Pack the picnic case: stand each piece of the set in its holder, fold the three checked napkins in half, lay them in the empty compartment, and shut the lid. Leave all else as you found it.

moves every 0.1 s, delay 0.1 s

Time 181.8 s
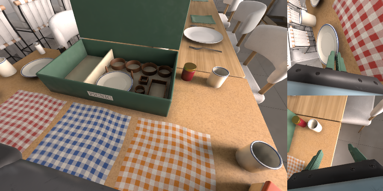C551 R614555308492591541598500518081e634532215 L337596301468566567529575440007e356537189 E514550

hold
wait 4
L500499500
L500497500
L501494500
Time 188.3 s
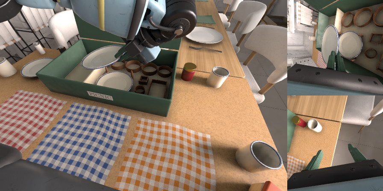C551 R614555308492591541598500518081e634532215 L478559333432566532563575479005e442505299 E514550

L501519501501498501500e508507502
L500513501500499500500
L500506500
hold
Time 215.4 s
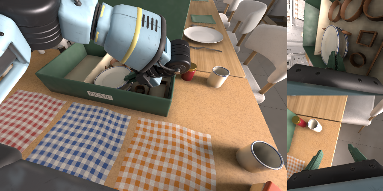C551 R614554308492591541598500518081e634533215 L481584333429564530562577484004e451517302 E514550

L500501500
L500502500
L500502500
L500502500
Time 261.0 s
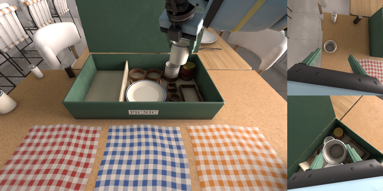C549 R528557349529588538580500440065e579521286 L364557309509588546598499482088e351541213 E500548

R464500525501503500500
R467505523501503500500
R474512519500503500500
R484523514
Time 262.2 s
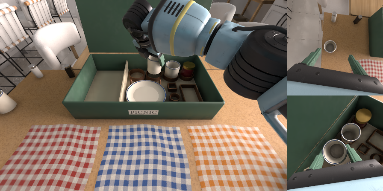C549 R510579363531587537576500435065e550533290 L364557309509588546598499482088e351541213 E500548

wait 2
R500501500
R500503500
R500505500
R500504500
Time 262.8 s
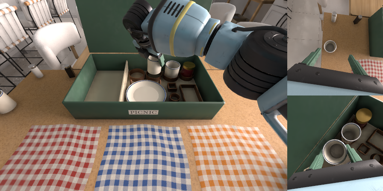C549 R510580364531587537576500435065e550534290 L364557309509588546598499482088e351541213 E500548

R500504500
R500504500
R500504500
R500504500
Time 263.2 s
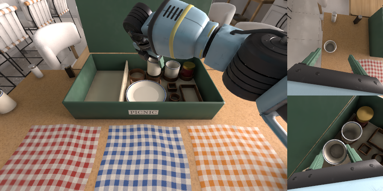C549 R510582364531587537576500435065e550535291 L364557309509588546598499482088e351541213 E500548

R500504500
R500503500
R500503500
R500503500
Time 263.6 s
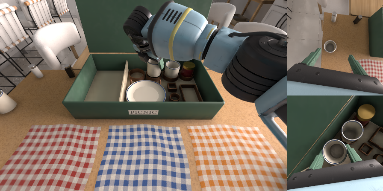C549 R510584364531587537576500435065e550536291 L364557309509588546598499482088e351541213 E500548

R500503500
R500503500
R500503500
R500503500
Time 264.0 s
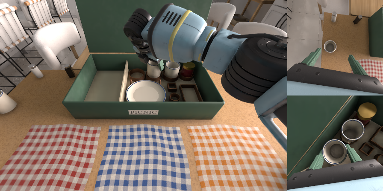C549 R510585364531587537576500435065e550536291 L364557309509588546598499482088e351541213 E500548

R500503500
R500503500
R500504500
R500504500
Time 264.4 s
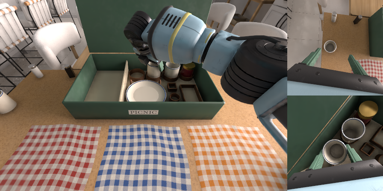C549 R510586364531587537576500435065e550537291 L364557309509588546598499482088e351541213 E500548

R500503500
R500502500
R500503500
R500503500
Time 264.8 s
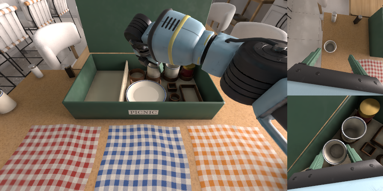C549 R510588364531587537576500435065e550538291 L364557309509588546598499482088e351541213 E500548

R500503500
R500503499
R500500500
hold
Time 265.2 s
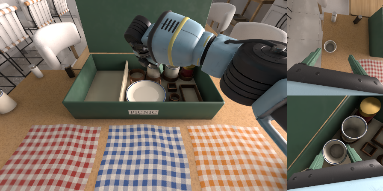C549 R510589364532587538576500435065e550538291 L364557309509588546598499482088e351541213 E500548

hold
hold
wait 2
R500500500500500500510
R500500499500500500507
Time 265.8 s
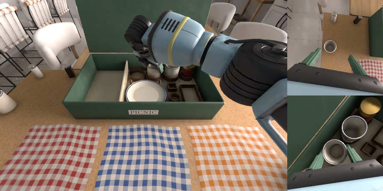C549 R510589364531587537576500435065e550538291 L364557309509588546598499482088e351541213 E500548

hold
R500500500
hold
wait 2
R500492500
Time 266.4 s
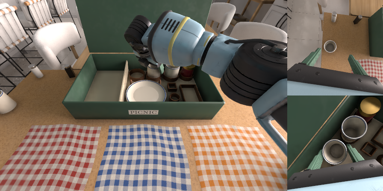C549 R510589364531587537576500435072e550538291 L364557309509588546598499482088e351541213 E500548

R500480499
R500466498
R500458497
R500468498
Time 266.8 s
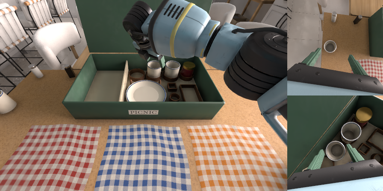C549 R510578363531587538576500435072e550534291 L364557309509588546598499482088e351541213 E500548

R500487499
hold
hold
R509489494499500500503
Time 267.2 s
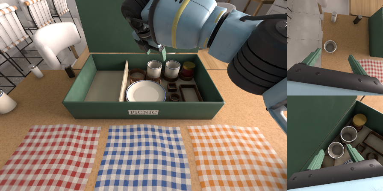C549 R510572363531587537576500435072e550530290 L364557309509588546598499482088e351541213 E500548

R518480486498500501500
R529484479497499502500
R536495475497499503500
R540499473496499503500
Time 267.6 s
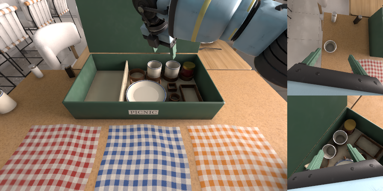C549 R520566356529589535577500436075e561526290 L364557309509588546598499482088e351541213 E500548

R540500472496499503500
R540501472496499503500
R541501471495499503500
R541501471495499502500
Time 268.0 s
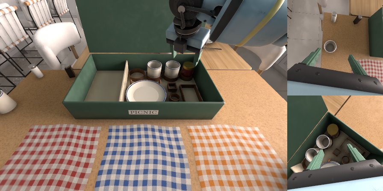C549 R537566344524592531578501438075e585527286 L364557309509588546598499482088e351541213 E500548

R541501472496499502500
R540501472496499503500
R540500472495500503500e540502475
R540500472495500503500e538502471
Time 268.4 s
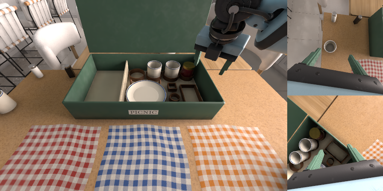C549 R555566331520594526579500439075e605529277 L364557309509588546598499482088e351541213 E500548

R540500472496499503500e537505470
R540501471496499502500e534506467
R539501470496499502500
R537500469496499503500
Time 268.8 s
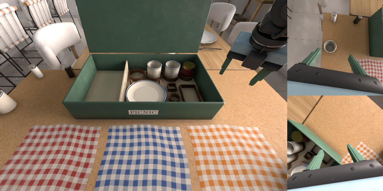C549 R573566318516596521580500440075e622531263 L364557309509588546598499482088e350541213 E500548

R536501468496499503500
R533501466496499502500
R531501464496500502500
R529502462495500503500
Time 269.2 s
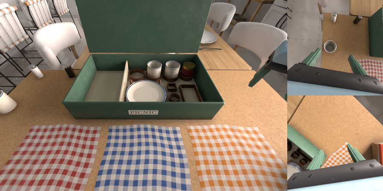C549 R588566304512598516581500441075e634534246 L364558309509588546598499482088e351541213 E500548

R527503461495500503500
R526504459496501503500
R525504457496501503500
R523503457496500502500
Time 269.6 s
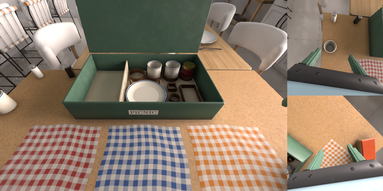C549 R600567286507599510580500440075e641538226 L364558309509588546598499482088e351541213 E500548

R523503458496500502500
R524503457495500503500e502511452
R524504457495500503500e498513452
R522506459496501503500e494509451
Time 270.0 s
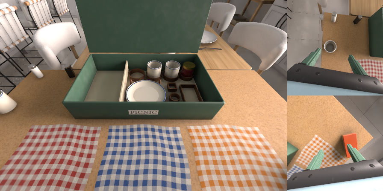C549 R611568266503600504580500440075e643542204 L364557309509588546598499482088e351541213 E500548

R520509463496501503500e491500451
R513519476e490490461
R506528490e492490476
R502526498
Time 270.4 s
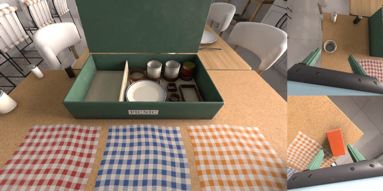C549 R618575253500600500580500440075e640542184 L364557309509588546598499482088e351541213 E500548

R501519500
R500509500
R500502500
hold
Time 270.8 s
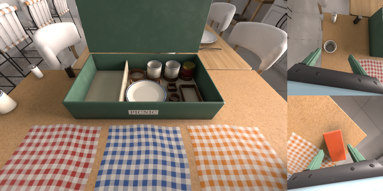C549 R618582253500600499580500440075e638541180 L364557309509588546598499482088e351541213 E500548

hold
R500506500
R499513499
R499516497
R499516497
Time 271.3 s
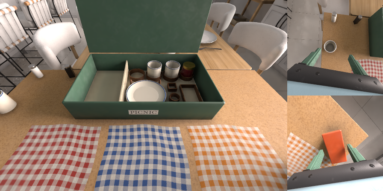C549 R618586252500600500580500440075e638541179 L364557309509588546598499482088e351541213 E500548

R500516498
R500516499
R500513500
R500510500e500504499
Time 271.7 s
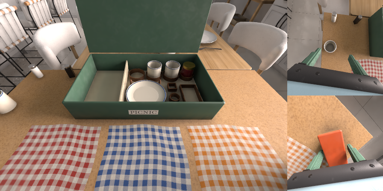C549 R618593252500600499580500440075e637540177 L364557309509588546598499482088e351541213 E500548

Re500504500
R500501500
hold
R500500500500499500460
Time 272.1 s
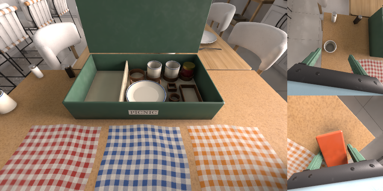C549 R618595252500600500580500440075e637541177 L364558309509588546598499482088e351541213 E500548

R500500500500499500460
R500500500500500500460
R500500500500500500490
R500500500500500500490
R500500500500500500490
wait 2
R499491503
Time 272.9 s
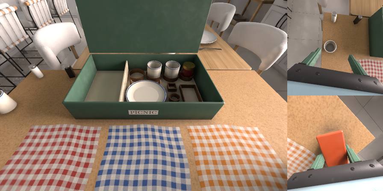C549 R618595252500600500580500440060e637541177 L364558309509588546598499482088e351541213 E500548

R497482507
R496473510
R495466512
R494463513e507501526
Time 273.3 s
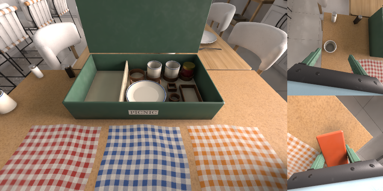C549 R617588254500600500580500440060e639541181 L364558309509588546598499482088e351541213 E500548

R494463513e507502529
R494465514e507502530
R492468515
R488473516500499500500
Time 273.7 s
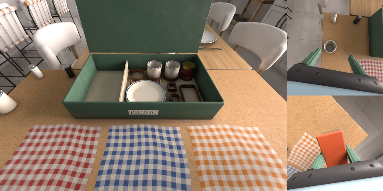C549 R614571260500600500580500440060e642541193 L364557309509588546598499482088e351541213 E500548

R485479518500498500500
R481485521500495500500
R478490523500493500500
R474495525500493500500
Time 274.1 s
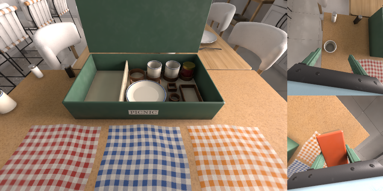C549 R608562269500600500583500444060e643540208 L364557309509588546598499482088e351541213 E500548

R472498526500493500500
R472500526500492500500
R471500526500492500500
R471499526500493500500
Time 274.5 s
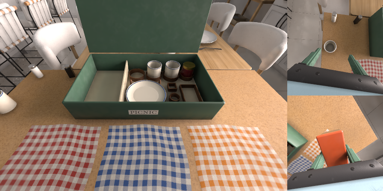C549 R596561280500600499589499453060e641539227 L364557309509588546598499482088e351541213 E500548

R471499526501493500500e487495536
R471499526501492500500e486491533
R471499525500492500500e485487531
R472499525500493500500e483484528 Le500500501
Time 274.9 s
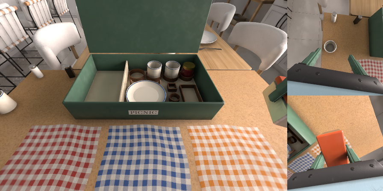C549 R583561292500600500593499464060e635537244 L364558309509588546598499482088e350541213 E500548

R471499526501493500500e482482525
R471499526501492500500e480485526
R471499526500492500500e479486525
R472500526500493500500e477489525
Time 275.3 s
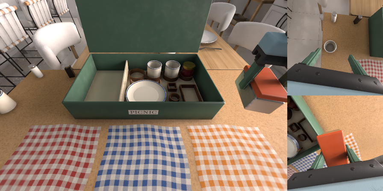C549 R570560303501600500597499475060e626530257 L364557309509588546598499482088e351541213 E500548

R472499526501493500500e475491525
R471499526501492500500
R471498526501492501500
R472500525500493501500
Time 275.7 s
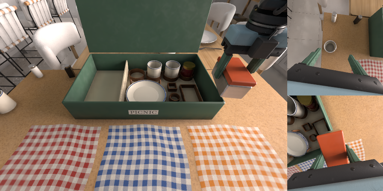C549 R556561316501600500599499488060e612525271 L364557309509588546598499482088e351541213 E500548

R474502524500493500500
R478508520500494500500
R485516515501495500500
R494525509
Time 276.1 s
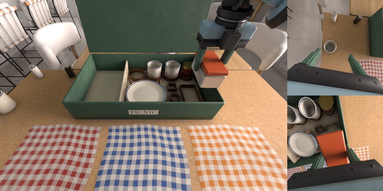C549 R546562325500600499600500497060e603525277 L364557309509588546598499482088e351541213 E500548

R500532504
R503533501
R503530500
R502522500
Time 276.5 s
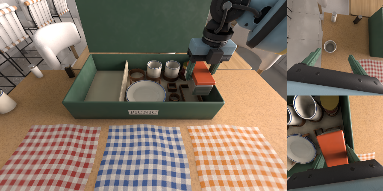C549 R545576328500600500600500500060e603532278 L364557309509588546598499482088e350541213 E500548

R502515500
R501507500
hold
hold
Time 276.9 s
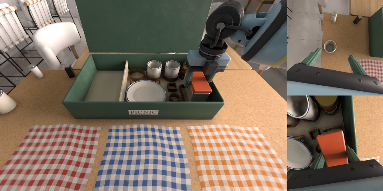C549 R545583328500600500600500500060e605536278 L364557309509588546598499482088e351541213 E500548

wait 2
R500500500
R500502500
R501504499e500498500
R501504499
R501503500
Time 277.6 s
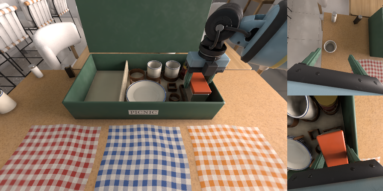C549 R546584327500600500600500500060e605536278 L364557309509588546598499482088e351541213 E500548

R501504500
R501504500
R500504500
R500504500
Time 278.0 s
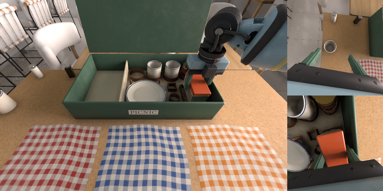C549 R546586327500600500600500500060e605536278 L364557309509588546598499482088e351541213 E500548

R500503500
R500503499
R500503499
R500503500
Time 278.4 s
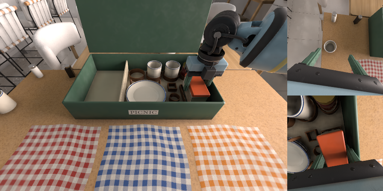C549 R546588327500600500600500500060e605537278 L364557309509588546598499482088e351541213 E500548

R500503500
R500502500
R500502500
R500503500
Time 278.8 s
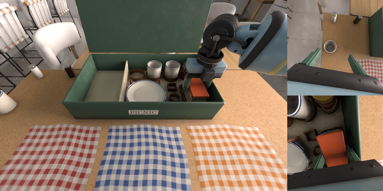C549 R546589327500600500600500500060e605538278 L364557309509588546598499482088e351541213 E500548

R500503500
R500502500
R500502500
R500503500
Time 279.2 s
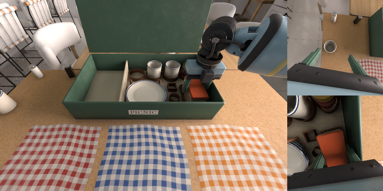C549 R546591327500600500600500500060e606539278 L364557309509588546598499482088e351541213 E500548

R500503500
R500503500
R500503500
R500503500
